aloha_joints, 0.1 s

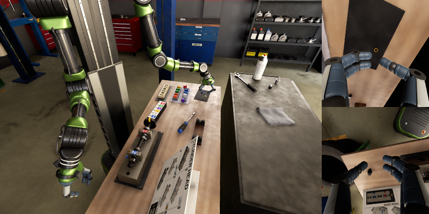R joints 24 -3 99 -27 -66 -135, 441 -431 942, 0 0 -100, -43 90 0, 35, tips 0 -27 146, 12 25 147, -12 25 147. L joints 64 6 71 24 -42 141, 313 624 838, 0 0 -100, 79 62 0, 15, tips 0 17 130, 12 -16 130, -12 -16 131. Torso joints 804. Base. Camera 907 -402 1599, -59 52 -62, 68 73 -2
[1.114, 0.102, 1.240, 0.425, -0.740, 2.467, 0.12, 0.000, 0.017, 0.130, 0.012, -0.016, 0.130, -0.012, -0.016, 0.131, 0.420, -0.055, 1.727, -0.472, -1.153, -2.351, 0.27, 0.000, -0.027, 0.146, 0.012, 0.025, 0.147, -0.012, 0.025, 0.147, 0.804, 0.000, 0.000, 0.000]

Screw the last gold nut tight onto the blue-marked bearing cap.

[1.126, 0.109, 1.222, 0.486, -0.767, 2.357, 0.12, 0.000, 0.017, 0.130, 0.012, -0.016, 0.130, -0.012, -0.015, 0.131, 0.420, -0.055, 1.727, -0.472, -1.153, -2.351, 0.28, 0.000, -0.027, 0.146, 0.012, 0.025, 0.147, -0.012, 0.025, 0.147, 0.804, 0.000, 0.000, 0.000]
